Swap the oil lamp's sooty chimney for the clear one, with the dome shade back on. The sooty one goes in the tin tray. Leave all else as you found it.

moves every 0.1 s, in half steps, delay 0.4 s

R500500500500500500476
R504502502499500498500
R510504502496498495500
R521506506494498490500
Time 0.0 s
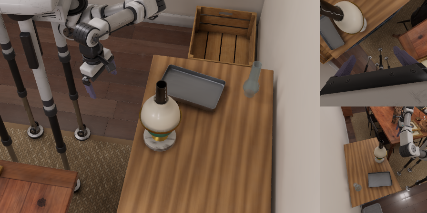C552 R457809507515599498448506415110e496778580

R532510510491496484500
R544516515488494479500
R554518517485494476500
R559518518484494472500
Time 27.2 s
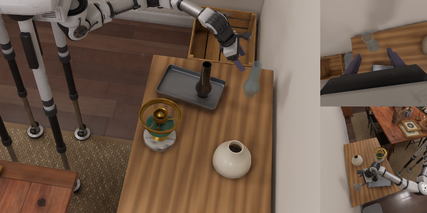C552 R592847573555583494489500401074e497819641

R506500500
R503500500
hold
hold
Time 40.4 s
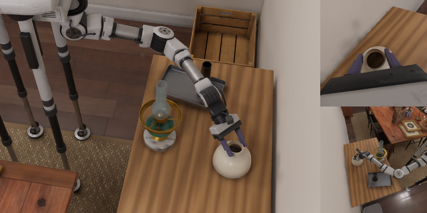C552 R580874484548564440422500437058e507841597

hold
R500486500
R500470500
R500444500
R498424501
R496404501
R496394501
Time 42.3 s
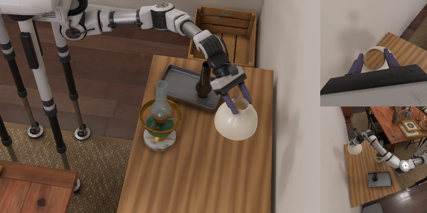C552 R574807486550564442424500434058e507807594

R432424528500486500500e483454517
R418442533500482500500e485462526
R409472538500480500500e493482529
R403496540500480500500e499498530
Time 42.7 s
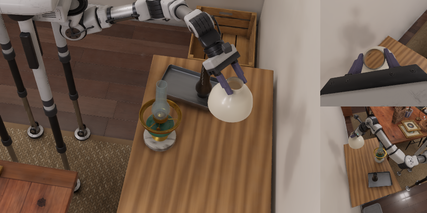C552 R566785489554564445429500430058e504793594

R403514540500480500500e497498531
R403520540500480500500e493490529
R401522541501478502500
R401522541501478502500
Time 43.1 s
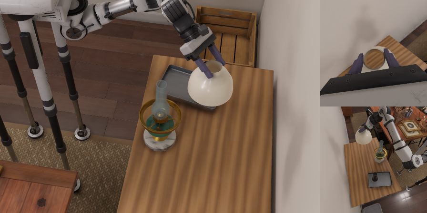C552 R547775497561564453439500421058e501785599

R413522536501482502500
R428518532500484500500
R448514522500488500500
R466508513501494502500
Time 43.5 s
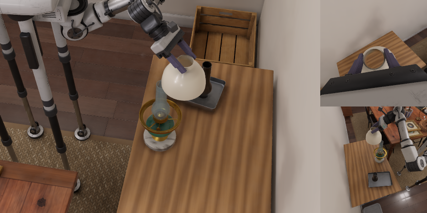C552 R525779505567564463453500412058e500783606

R484506506
R494502502500498500500
hold
R500498500500500500500
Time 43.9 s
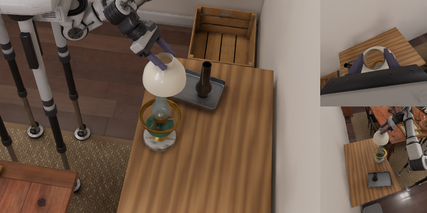C552 R511782511571564471462500407058e497779608

hold
hold
hold
R498512501
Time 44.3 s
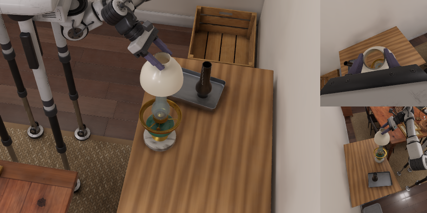C552 R510783512571564472463500407058e497778608

R500530500e510518502
R500554500e515530506
R500574500e516536507
R500588500
R500594500
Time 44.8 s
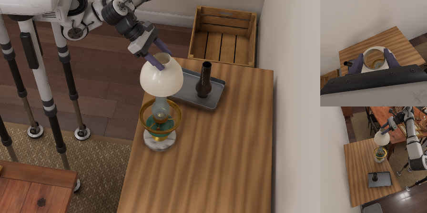C552 R510784512571565472463500407058e497779608

R500588500
R498578501
R498576501
R500578500
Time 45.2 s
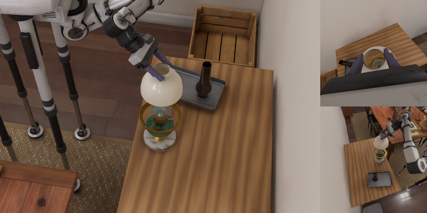C552 R510799512571564471463500407058e501786609

R500576500
R498568501
R497552500
R498536501
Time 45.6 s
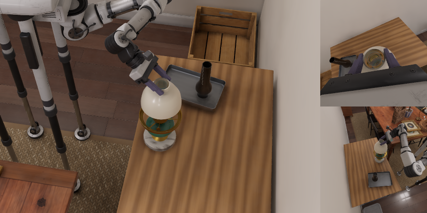C552 R510818512571564471463500407058e503794611

R500524500
R500518500
R497510500
R498504501
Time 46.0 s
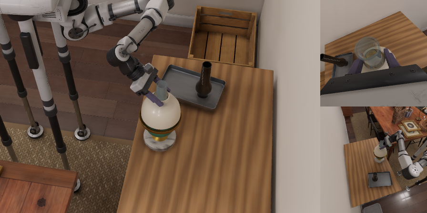C552 R510833512571564471463500407058e505800611

hold
hold
R500504500500500500528
hold
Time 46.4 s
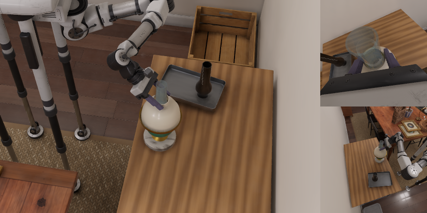C552 R510837512571564472463500407058e505802611

hold
hold
hold
hold
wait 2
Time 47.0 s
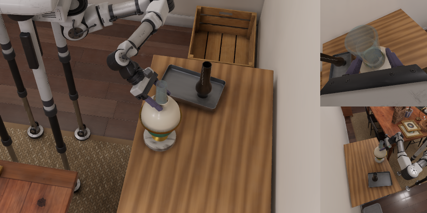C552 R510838512571564472463500407074e505802611

R494492502
R487482506
R478468508
R471454512
R463438515
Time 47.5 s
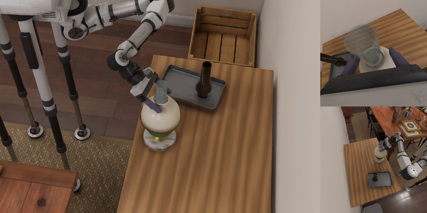C552 R510837512571564472463500407086e505802611

R460426518
R459422516e477434507
R460424515e472430508
R466430513
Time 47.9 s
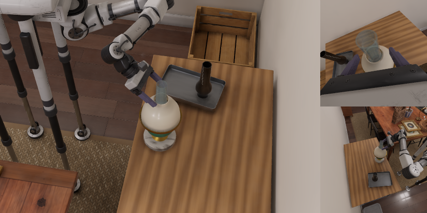C552 R504829514571564471463500407086e505798611

R475444511
R484460506
R488474505
R494488502
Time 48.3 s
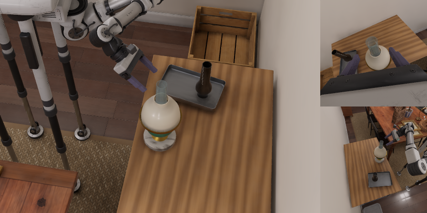C552 R495812518571564471463500407086e500786612

hold
hold
hold
hold
